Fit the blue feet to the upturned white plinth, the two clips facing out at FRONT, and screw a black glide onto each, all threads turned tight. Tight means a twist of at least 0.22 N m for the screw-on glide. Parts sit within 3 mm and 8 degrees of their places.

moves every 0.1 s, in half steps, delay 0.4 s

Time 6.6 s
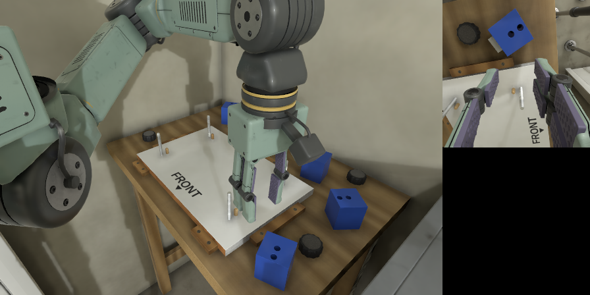C533 R513568322500600500411500454042e458516394

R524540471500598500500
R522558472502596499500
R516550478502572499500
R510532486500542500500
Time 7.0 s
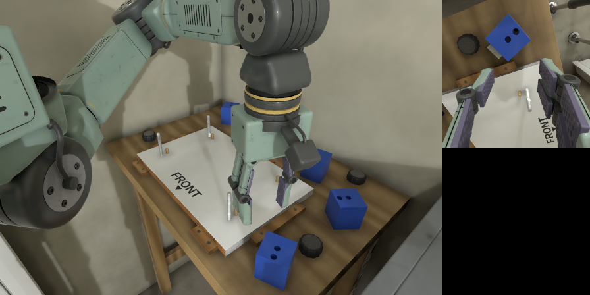C533 R515569321500600500403500476058e463519394

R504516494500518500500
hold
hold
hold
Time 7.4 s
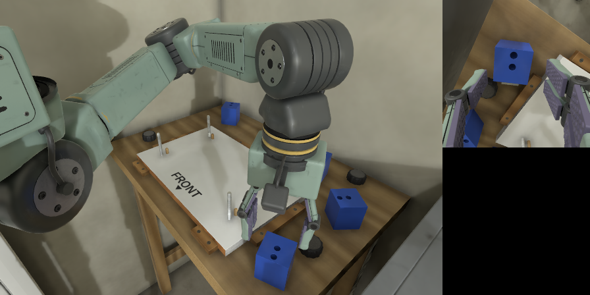C533 R519578315500600500408500540068e476530393

R500514500
R500532500499498498500
R500544500
R500544500
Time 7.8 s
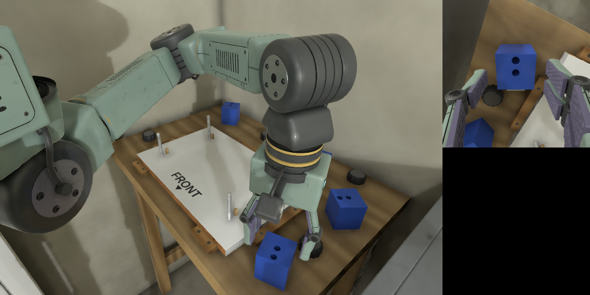C533 R520580314500600500412500547068e477532393

R500534500
R500524500498500501474
hold
hold
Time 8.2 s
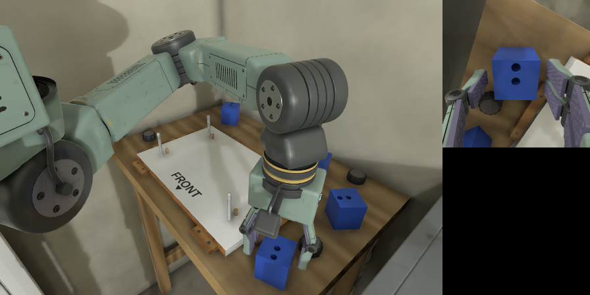C533 R520588314500600500411500546068e477535393

R500500500
hold
hold
hold
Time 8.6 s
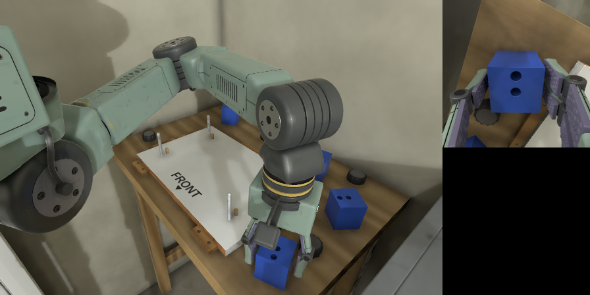C533 R520592314500600499411501546058e477538394

hold
R500500500502500499490
hold
hold
hold
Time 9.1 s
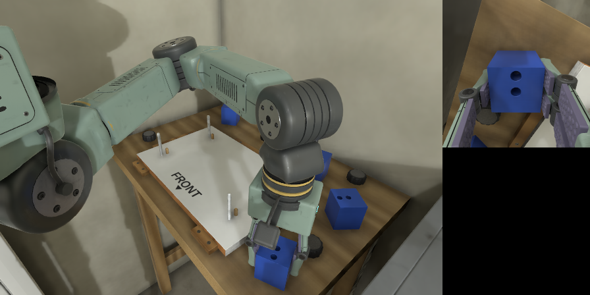C533 R520592314500600499411501546050e477538394

hold
R500492500
R499480503500494500500
R494454508500472500500
R489430516500446500500
R481414525498420501500
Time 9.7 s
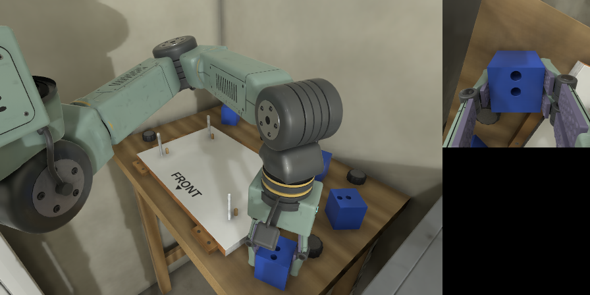C533 R520592314501600500411501546049e477537394

R476416531498402501500
R475434533500394500500
R475458533501390502500
R475480533499390503500e430460500
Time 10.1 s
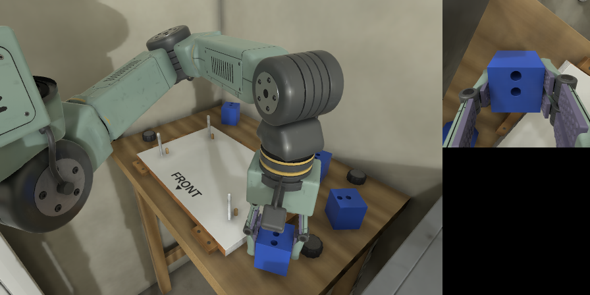C533 R519585315501600500406501533049e474531394

R476494535498392501500e441492507
R476500535500392500500e443496506
R477500533500392500500e447500505
R475500533501390502500e451506505
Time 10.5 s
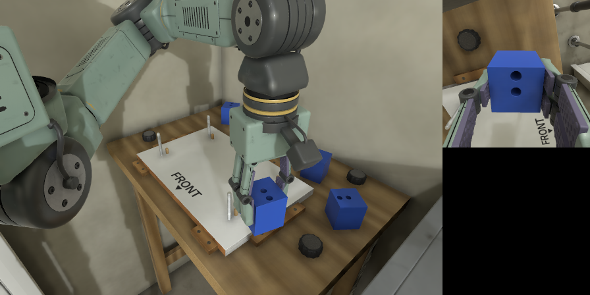C533 R513568323501600500412501453049e458516394

R475500533501394502500e449502504
R477500533500396500500e442490496
R480500528500408500500e453500499
R485498520500432500500e468502500
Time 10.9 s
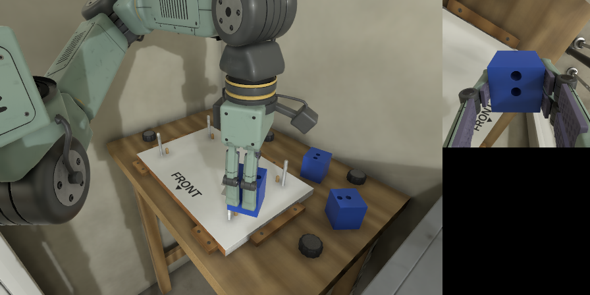C533 R508568330501600499474500404049e445515396

R491500511501460502500e480496498
R497502503501484502500
R500504500
hold
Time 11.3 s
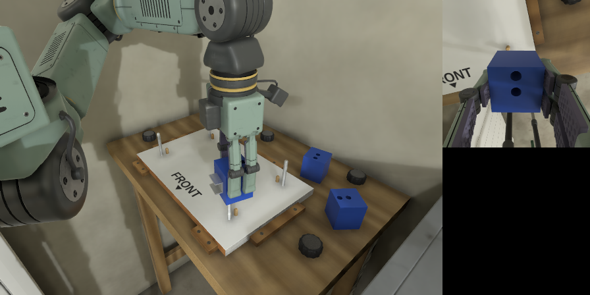C533 R503568337501600500546499411049e434515396

hold
R498500501
hold
hold
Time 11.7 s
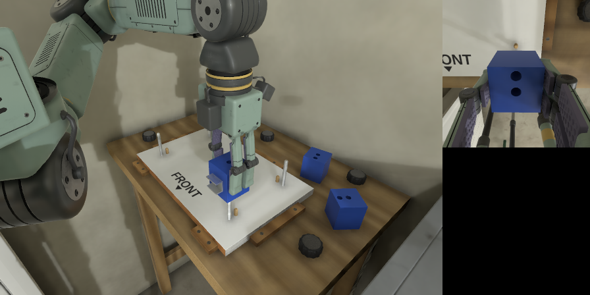C533 R502568338500600500562500421049e432515395

R500502500
R500506500500498500500
R500508500
R500510500
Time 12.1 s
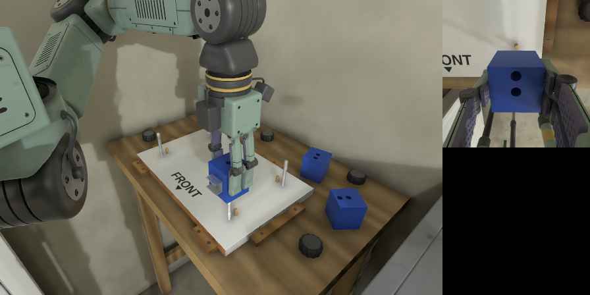C533 R502569338500600500561500421049e432515395

R500510500
R500508500
hold
hold
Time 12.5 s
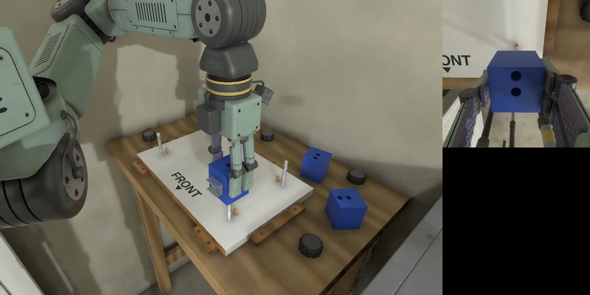C533 R502570339500600500562500422049e432515395

R500502500
R500514500
R500528500
R500540500
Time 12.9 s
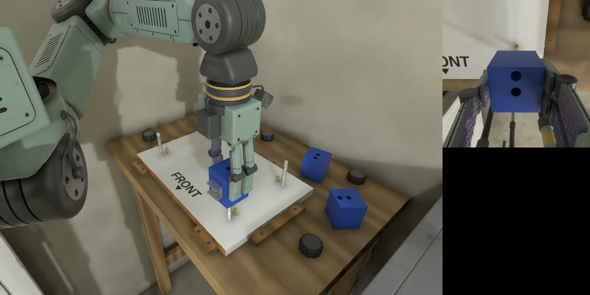C533 R502572339500600500562500422049e432516396

R500544500
R500540500
R500534500
R500526500
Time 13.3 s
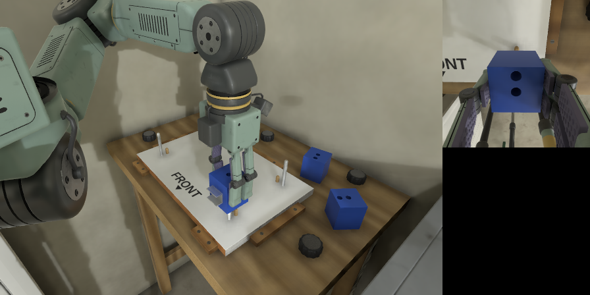C533 R502576339500600500562500422049e432517396

R500520500
R499514498
R500508500
hold
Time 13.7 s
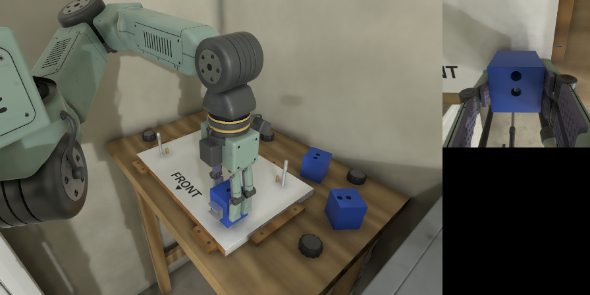C533 R502585339500600500562500422049e433519397

hold
R500500500
hold
hold
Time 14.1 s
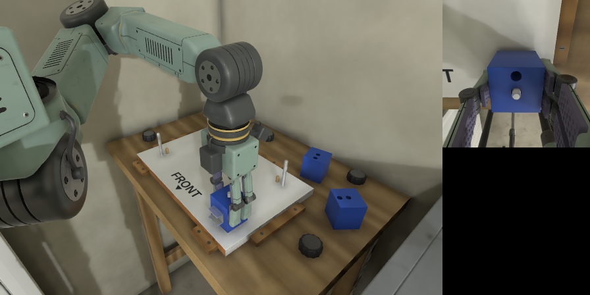C533 R502587339500600500562500422049e434520397

hold
R500500500500500500510
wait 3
R500496500500500500509
R500488500
R500474500
